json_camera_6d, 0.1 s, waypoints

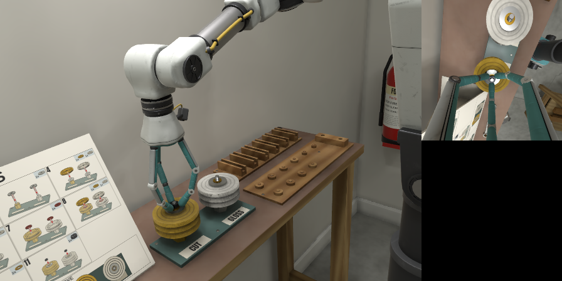R -78 131 781, 10 91 39, 53 28 -80, 15, tips 0 -13 200, 12 7 200, -13 7 200. Base. Camera 515, -10 -91 -39
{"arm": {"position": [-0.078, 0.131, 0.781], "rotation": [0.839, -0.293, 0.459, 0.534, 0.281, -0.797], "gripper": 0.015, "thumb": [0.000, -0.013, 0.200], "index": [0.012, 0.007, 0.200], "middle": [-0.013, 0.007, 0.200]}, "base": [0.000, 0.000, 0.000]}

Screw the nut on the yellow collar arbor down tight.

{"arm": {"position": [-0.078, 0.132, 0.781], "rotation": [0.863, -0.279, 0.421, 0.494, 0.294, -0.818], "gripper": 0.001, "thumb": [0.000, -0.010, 0.199], "index": [0.007, 0.004, 0.198], "middle": [-0.009, 0.005, 0.198]}, "base": [0.000, 0.000, 0.000]}
